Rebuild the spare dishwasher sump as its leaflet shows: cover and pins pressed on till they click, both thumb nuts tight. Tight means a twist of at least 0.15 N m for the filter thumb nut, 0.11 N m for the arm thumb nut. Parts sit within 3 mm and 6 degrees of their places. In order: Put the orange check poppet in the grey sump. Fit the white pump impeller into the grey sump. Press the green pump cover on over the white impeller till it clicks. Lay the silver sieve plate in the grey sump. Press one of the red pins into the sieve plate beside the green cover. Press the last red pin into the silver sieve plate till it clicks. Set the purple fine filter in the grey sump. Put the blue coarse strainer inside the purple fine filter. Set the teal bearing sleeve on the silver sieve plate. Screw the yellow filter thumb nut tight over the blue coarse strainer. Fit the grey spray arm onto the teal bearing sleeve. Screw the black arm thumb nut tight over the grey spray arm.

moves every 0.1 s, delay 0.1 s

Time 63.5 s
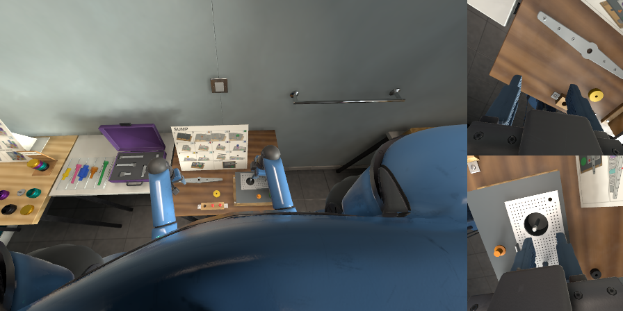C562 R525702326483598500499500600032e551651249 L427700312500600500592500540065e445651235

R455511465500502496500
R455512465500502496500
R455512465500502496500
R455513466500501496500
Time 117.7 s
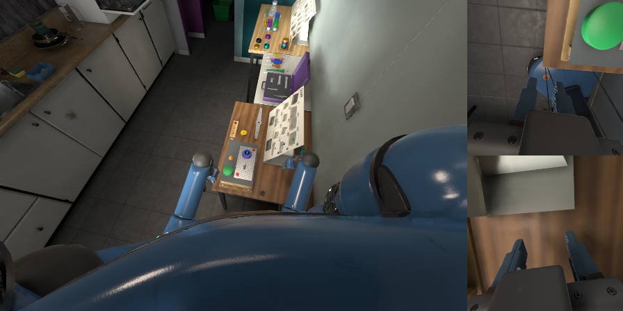C562 R580703338499595530599504490057e546650248 L471697318500600500595500470024e447651242

R536505503502500498500
R534503509502502497500
R533502516501503496500
R530500523499503496500
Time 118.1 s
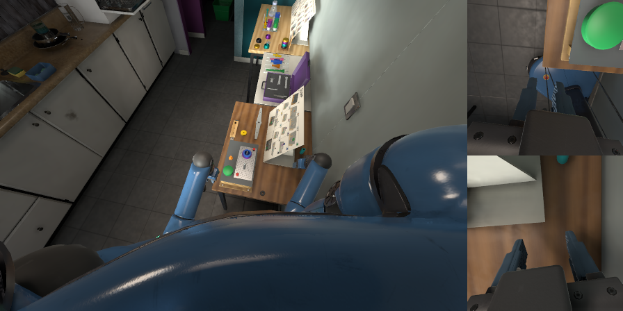C562 R595705341503595532599501489057e548651255 L471697318500600500595500470024e447651242

R525498529497503496500
R521498533497503496500
R517499535497501496500
R513501534497497498500
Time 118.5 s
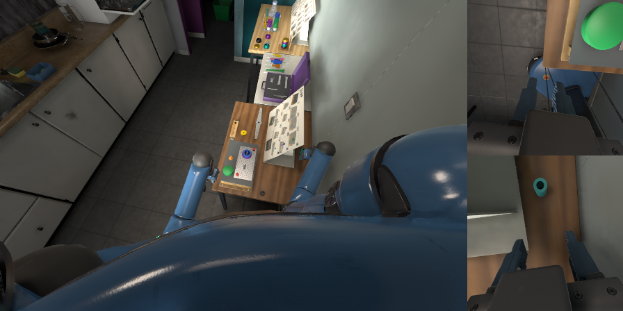C562 R606705354510595528599495485057e557650268 L471697318500600500595500470024e447651242

R509504532497494500500
R506507531498491502500
R503508529499489504500
R501507522499490504500
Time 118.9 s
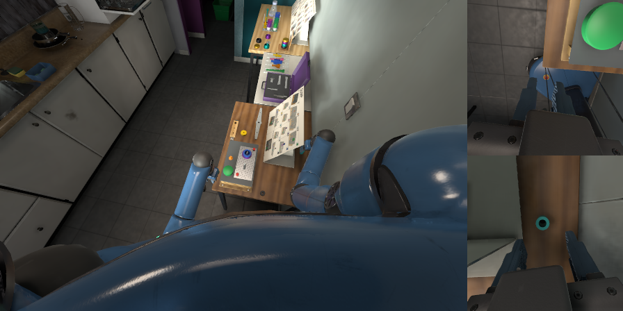C562 R610707369506597525600495496057e565646283 L471697318500600500595500470024e447651242

R500506514499492504500
R500503507500495502500
R500500502
hold
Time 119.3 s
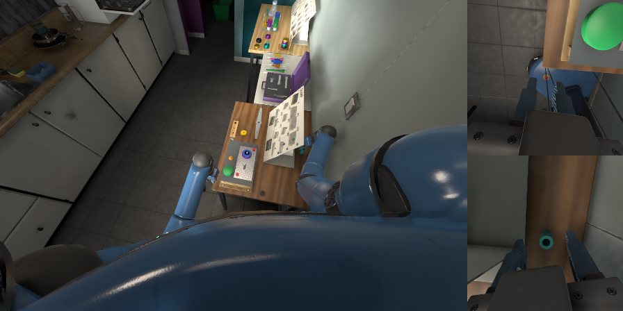C562 R610710374499597524600500506057e570642291 L471697317500600500595500470024e447651242

hold
R500507500500500500481
R500515501
R500518501
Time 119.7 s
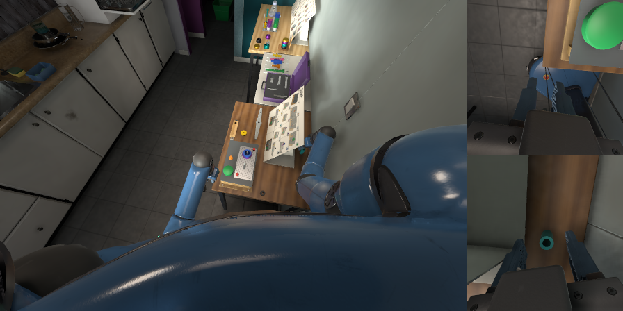C562 R610712374499597525600500506057e570642292 L471697318500600500595500470024e447651242

R500517500
R500516500
R500514500
R500508499
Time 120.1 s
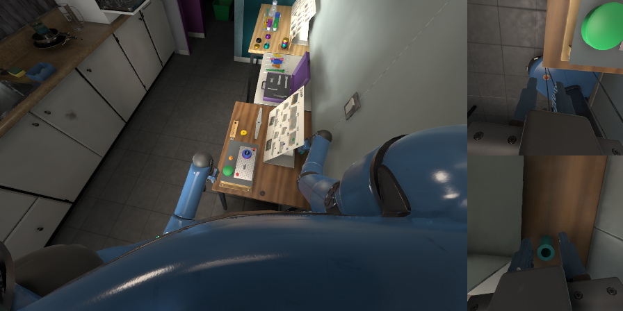C562 R610720374499597525600500506038e571641294 L471697318500600500595500470024e447651242

hold
R500500500
hold
R500500500500500500462
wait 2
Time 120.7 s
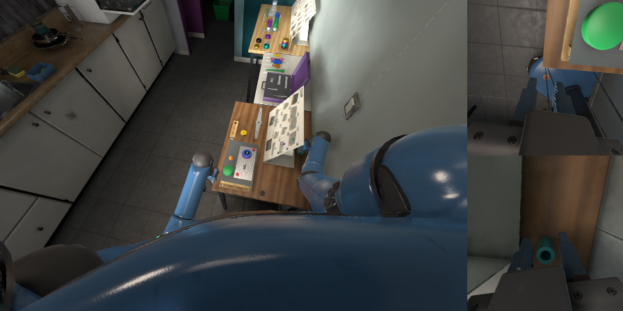C562 R610721374499597525600500506038e572640294 L471697318500600500595500470024e447651242

R500499500
hold
hold
R500499499
R500493499500501500500
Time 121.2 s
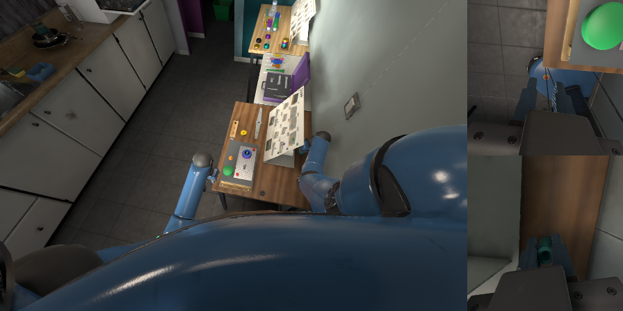C562 R610721374499597525600500506021e572640294 L471697318500600500595500470024e447651242

R500487498500502500500
R499484492501506500500
R498484486501511499500
R497483480501512499500
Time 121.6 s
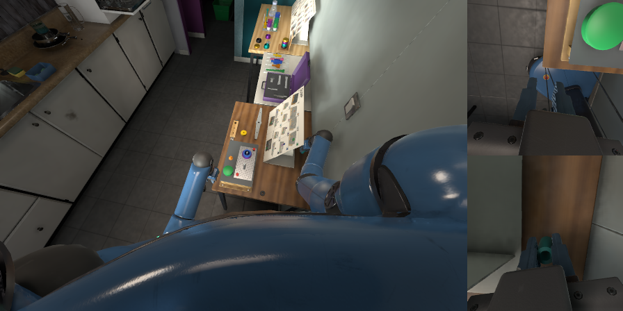C562 R610716373500597525600500501021e570642291 L471697317500600500595500470024e447651242

R495482476501510499500
R494484473501507499500
R493487472
R491489470500498501500
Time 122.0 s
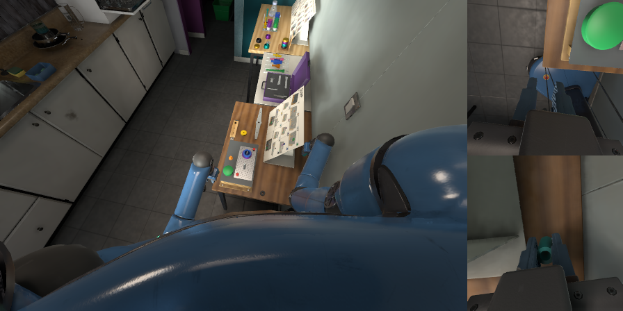C562 R608709363506596527599498486021e563647279 L471697318500600500595500470024e447651242

R489491469500495501500
R487492469501492501500
R485492469501491502500
R481492471500492502500
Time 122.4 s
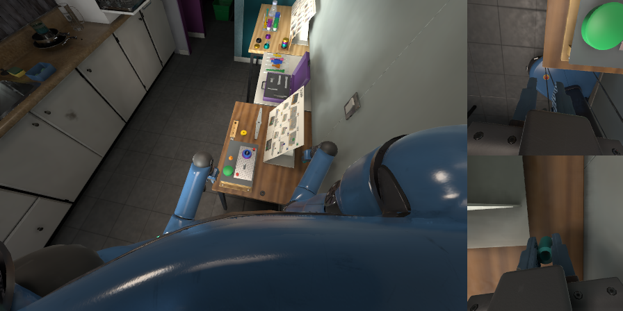C562 R603704349503596528600499493021e556650267 L471697318500600500595500470024e447651242

R477491475499493501500
R473489481498494501500
R469487486498495501500
R465486490498497500500
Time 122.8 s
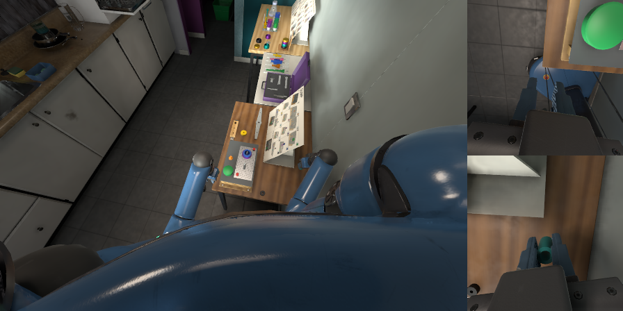C562 R593700338498596527600501504021e549651257 L471697318500600500595500470024e447651242

R463486493498499500500
R462486495
R463486497499500500500
R464487499
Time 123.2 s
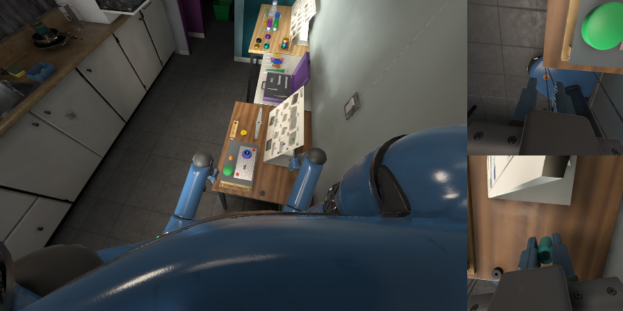C562 R577694334498597524600501507021e546650248 L471697318500600500595500470024e447651242

R466488499
R473491499501500500500
R482494499
R491497500
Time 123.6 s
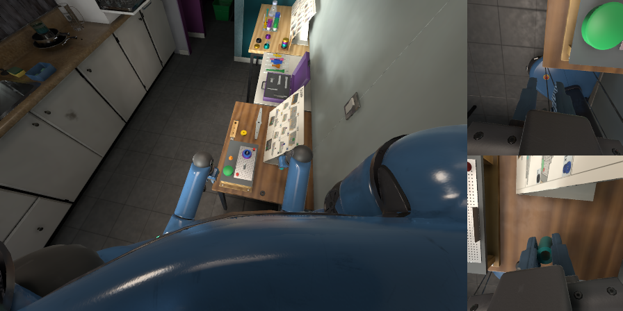C562 R562688334499597524600500506021e547650243 L471697318500600500595500470024e447651242

hold
hold
R500500500
hold
B500504496
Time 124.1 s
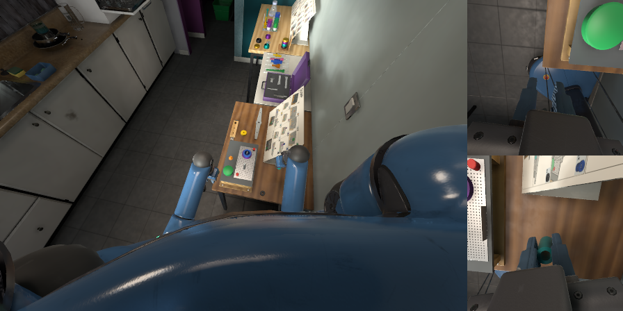C562 R560688334498597525600500506021e547650243 L471697318500600500595500470024e447651242

B501512489
B503521482
B504529475
B505537468
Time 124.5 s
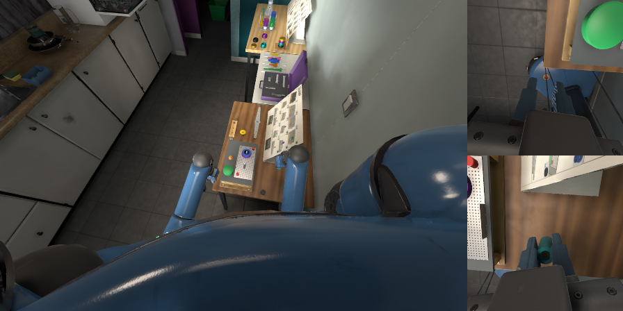C562 R559688334498597525600500506021e545650243 L470696318499600500595501470024e445651242

B506544462
B507549457
R499499500500501500500 B507553453
B508556450
